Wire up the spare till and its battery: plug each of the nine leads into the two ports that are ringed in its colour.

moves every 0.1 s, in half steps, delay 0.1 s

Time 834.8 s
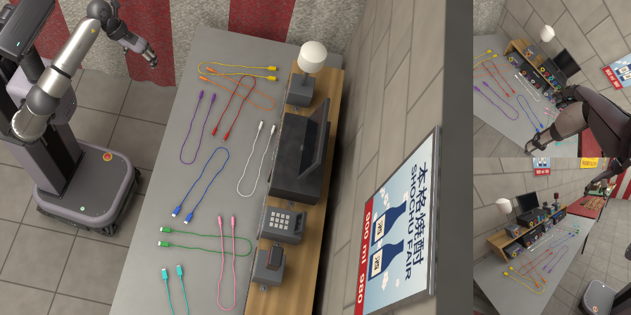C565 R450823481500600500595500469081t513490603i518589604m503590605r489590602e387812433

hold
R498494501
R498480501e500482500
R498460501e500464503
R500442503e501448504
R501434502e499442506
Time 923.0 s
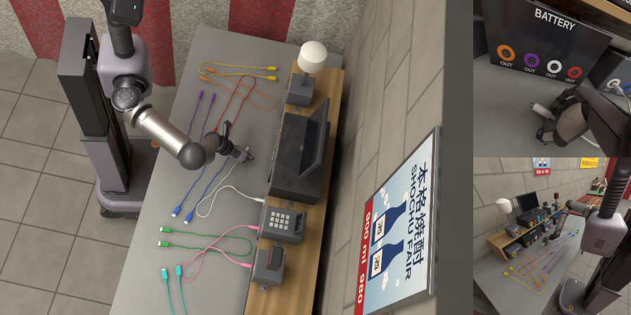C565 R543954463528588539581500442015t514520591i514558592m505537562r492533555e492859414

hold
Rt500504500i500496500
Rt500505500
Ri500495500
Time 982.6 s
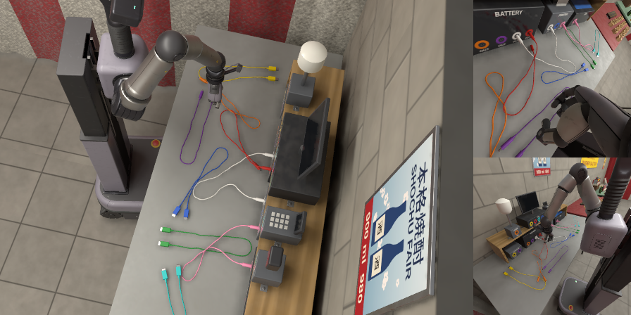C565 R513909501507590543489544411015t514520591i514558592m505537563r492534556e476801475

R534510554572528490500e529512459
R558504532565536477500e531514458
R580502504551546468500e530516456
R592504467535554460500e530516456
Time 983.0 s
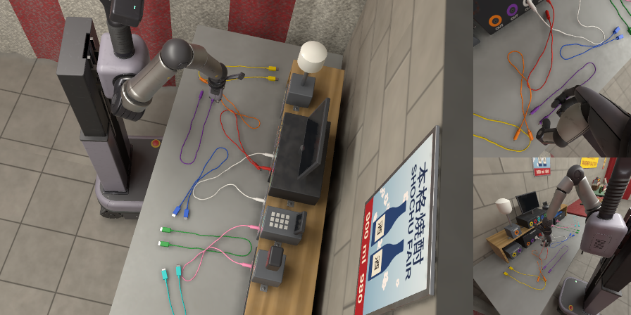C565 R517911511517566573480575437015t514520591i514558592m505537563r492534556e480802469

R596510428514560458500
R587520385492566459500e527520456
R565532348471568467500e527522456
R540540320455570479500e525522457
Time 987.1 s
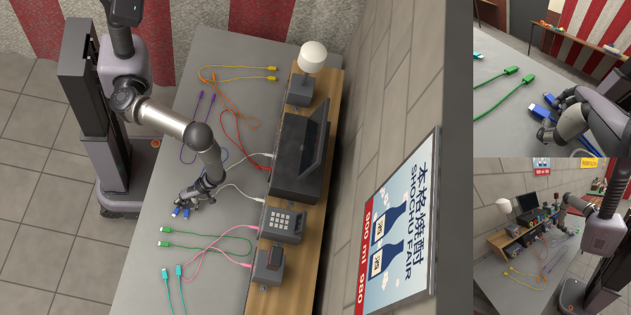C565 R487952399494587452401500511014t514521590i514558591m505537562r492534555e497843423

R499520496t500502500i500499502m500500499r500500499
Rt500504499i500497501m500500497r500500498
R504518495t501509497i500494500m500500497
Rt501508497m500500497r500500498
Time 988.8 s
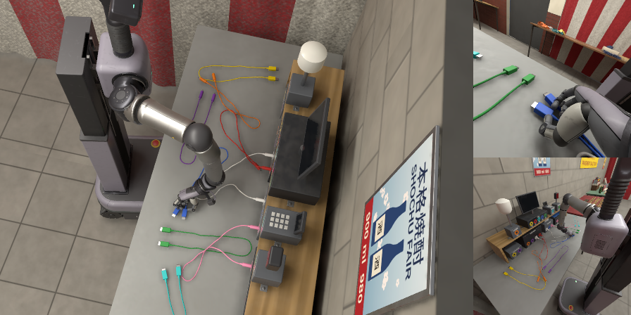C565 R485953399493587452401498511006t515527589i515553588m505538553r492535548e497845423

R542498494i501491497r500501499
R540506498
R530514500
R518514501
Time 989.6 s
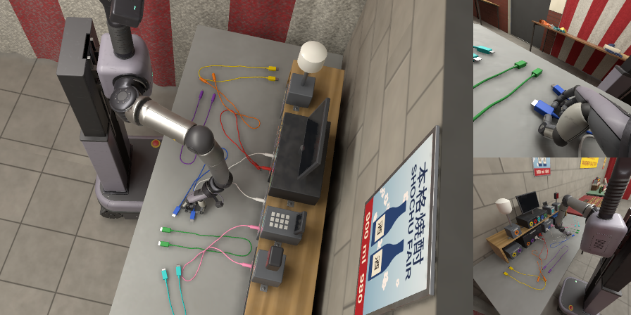C565 R493955398495587452401500511006t516527589i515553590m505538553r492537547e498848423

hold
Rt499508497i502491496
hold
hold
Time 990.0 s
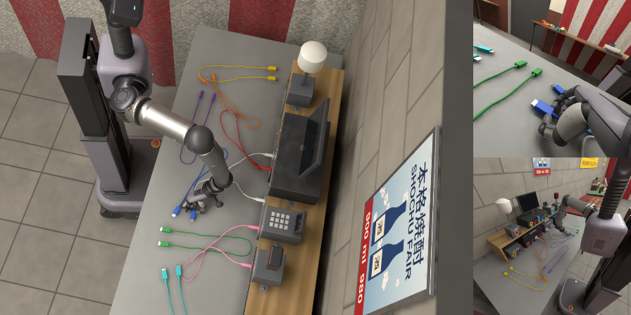C565 R493955398495587452401500511006t516527589i515553590m505538553r492537547e498848423

Rt499504499i500495498
Rt500499500i499500500
Rt500498500i499502500
Rt500497501i500503500
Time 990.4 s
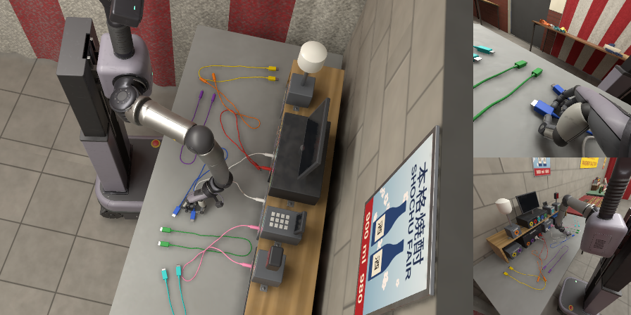C565 R493955398495587452401500511007t516526589i515553591m505538553r492537547e498848423

R500500503t500496502i500504500
Rt499494500i499505500m500499502r500499502
Rt499495500i499505500m500500505r500499504
Ri499503501m500500505r500499504
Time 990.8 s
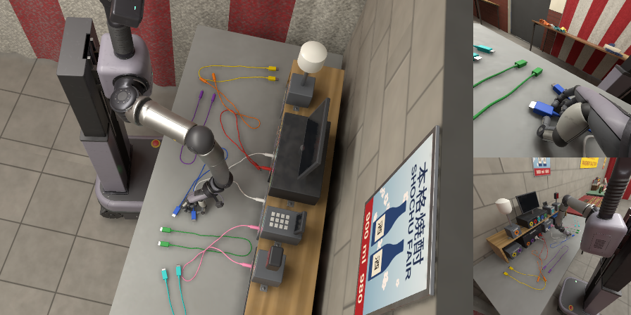C565 R493955398495588452401500511014t515521590i514558591m505537554r492536547e498848423

Ri500502501m500500505r500499505
Rm500500505r500499504
R499490506t499499500m500499504r500499504
R501474514r500499503e502474513
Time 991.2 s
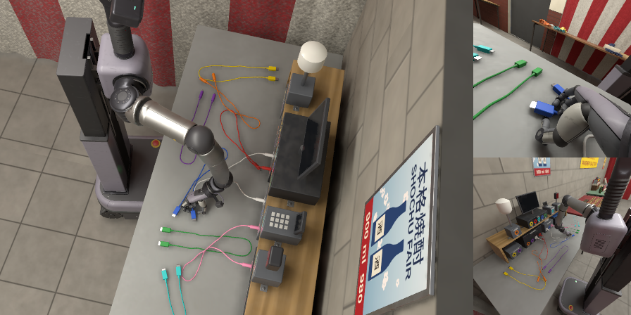C565 R493955398495588452401500511017t515519590i514560592m505537559r492535552e498848423

R500456524e499456516
R501444532e495448514
R500440534e491444511
R501442532
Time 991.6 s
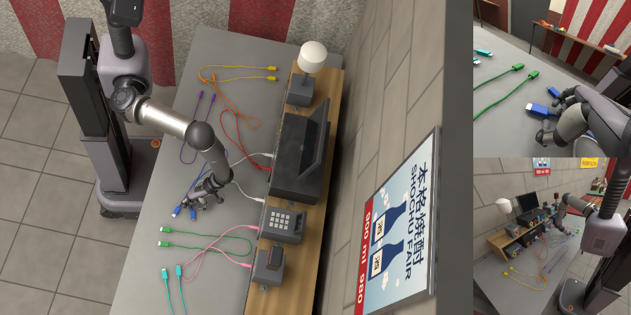C565 R494950401495588452401500511018t514518590i514560592m505536562r492534555e498843425

R502454526
hold
hold
R498494504
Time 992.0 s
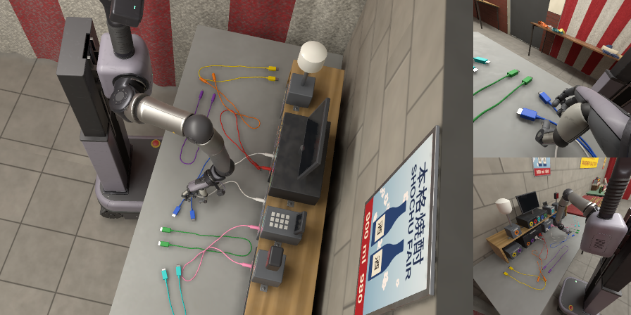C565 R494942405495587452401500511018t514518590i514560592m505536562r492534555e497836426

R500496503
hold
hold
R495516489499486498500
R491534474500472497500
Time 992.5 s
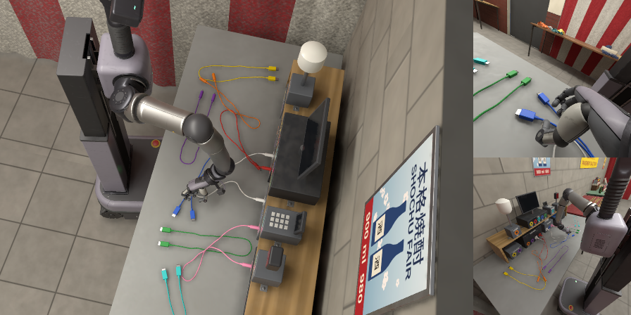C565 R494942405495587452401500511018t514518590i514560592m505536562r492534555e497835427

R486554463500460497500
R486564461500456497500
R489562468500466500500
R494552478500480500500
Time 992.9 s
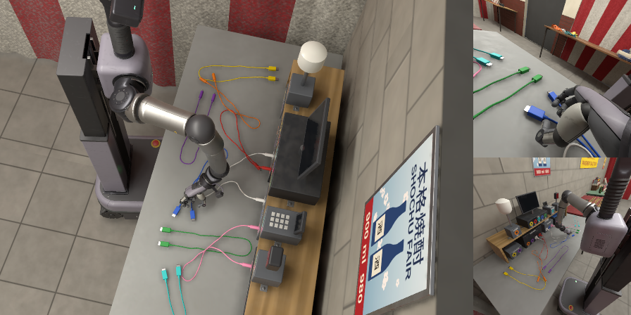C565 R493948400504587452400501494018t514518590i514560592m505536562r492534555e499839428

R497534490
hold
hold
Rt500504501i500496501
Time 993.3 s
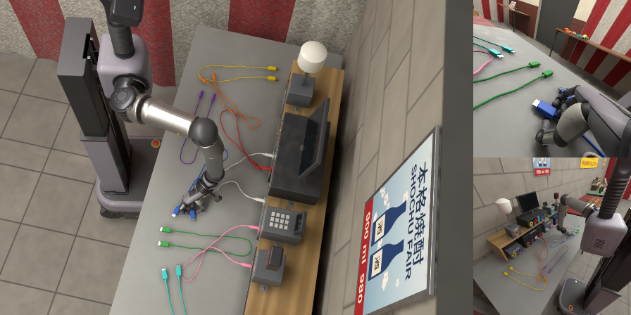C565 R492955397508587452401501485017t514518590i514560591m505536562r492534555e501845429

hold
Rt500505500
Ri500495500
Ri500495500
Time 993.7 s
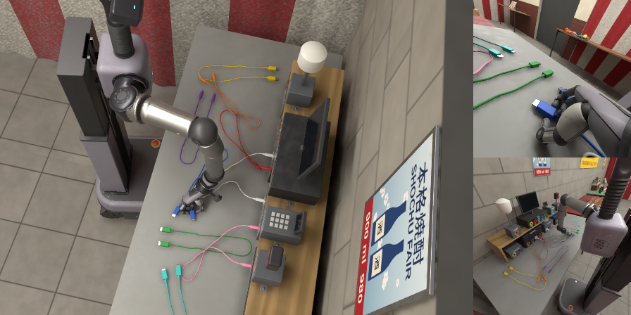C565 R492955397508587452401501485013t515521591i515557591m505536562r492534555e501845429

Rt500502500
Rt500503500i501496500
Ri501496500
Rt500503500i500498500
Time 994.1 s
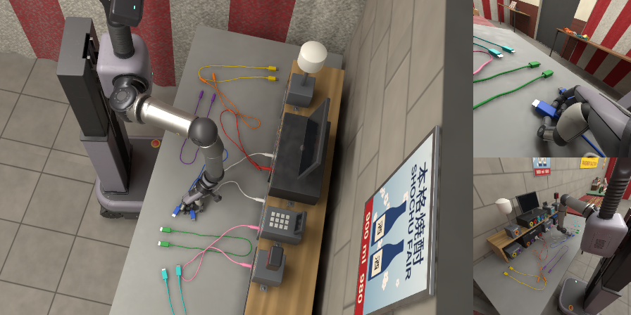C565 R492955397508587452401501485008t515524590i515552591m505536562r492534555e501845429

Rt500501500
Rt500505498i501495498m500500498r500500498
Rt500509496i501491496m500500497
Rr500500497
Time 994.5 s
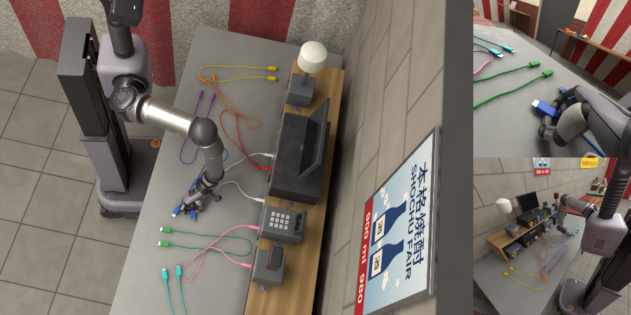C565 R492955397508587452401501485006t515525590i515551591m505536561r492534555e501845429

Rt500509496i501491496m500500497
Rm500500497r500500498
Rr500500498
Rm500500497r500500498
hold
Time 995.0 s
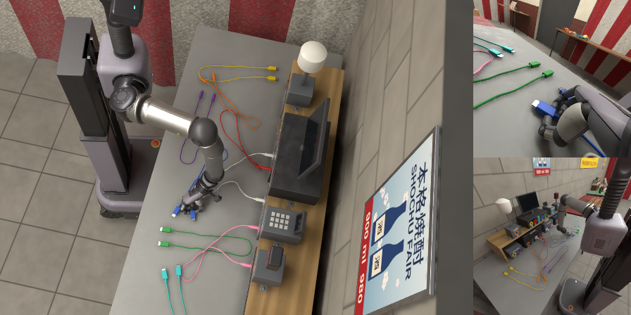C565 R492955397508587452401501485006t515525590i515551591m505536556r492534551e501845429

Rm500500498r500500498
R500498503t501511495i502489495m500501498r500500498
R500482503t501512495i502488494
R502460503500498500500r500501498
R510440503500490500500t501511495i502489494m500501499
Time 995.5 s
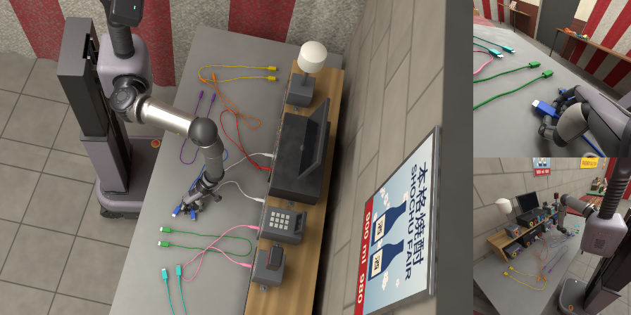C565 R492954397508588452401501485006t515525590i515551591m505537553r492534549e501845429

R522430504500474500500t500507497i501493497
R544440505500448500500t500505498i501494498r500501499
R568454508500422503500e511454569
R583464509500404503500i501494497r500501500
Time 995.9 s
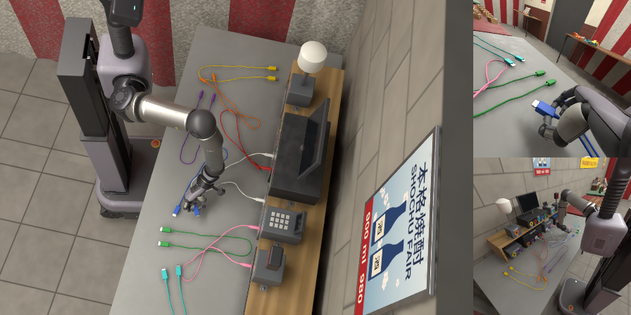C565 R498944398519588456407501463007t515525590i515551592m505538553r492535547e500834434

R594470510501394504500
R596472509501390504500
R599476510501390504500
R606488507498400504500t500507497i501493496
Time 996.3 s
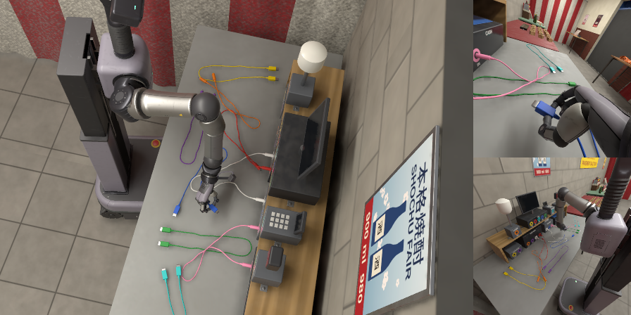C565 R512940399536588470436500423007t515525590i515551592m505538553r492536547e502831443

R614500504500414503500t501508497i502492496
R612518500500440503500t501510496i502491495
R601530496t501511495i502489494
R585534495500484500500t501512494i502488493
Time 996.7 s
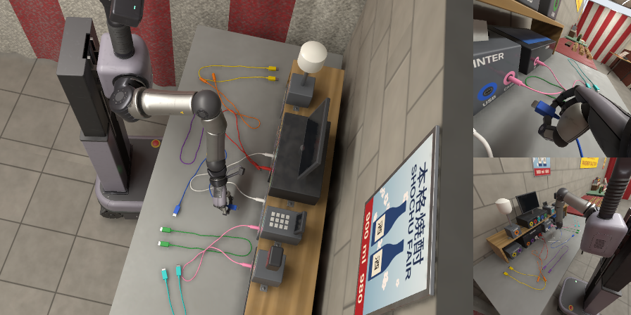C565 R529941399544589488475499403006t515525590i516551592m505538553r492536547e502832446

R569532497t501513494
R546522499
R524512500t500509496i500491495
Rt500505498i499494497r500501499
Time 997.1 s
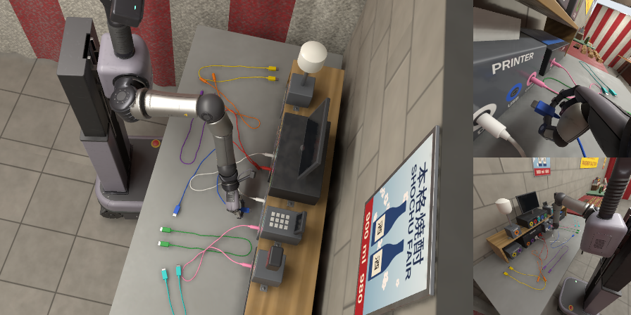C565 R540946398544589490479499402006t515526590i517551592m505538553r492536547e505839447

hold
hold
hold
hold
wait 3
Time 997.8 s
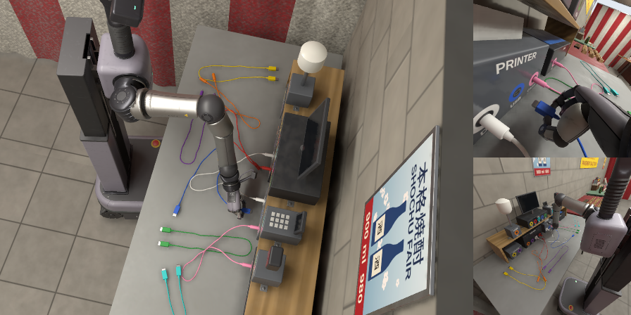C565 R541946398544589490479499402007t515525590i515551592m505538553r492537546e506840447

R512498496500496503500t502509496i502491495m500500501r500499501
R526498491498494504500t502513494i503487492
R536498488499492506500t502514494
R536498488499492506500t501515493i503486492
R527498493501494504500m500500499
